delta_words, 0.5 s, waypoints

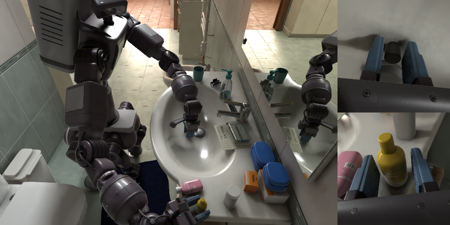R 100 689 323, 88 15 45, 45 -1 -89, 46. L 102 829 791, -6 100 -1, -24 0 97, 28. Camera 1557, 0 65 76, 100 1 0

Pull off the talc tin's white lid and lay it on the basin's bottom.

R left 30 up 39 near 4 cw 4 tipleft 3 open 22 L up 48 away 3 tipnear 1 tipleft 1 open 32
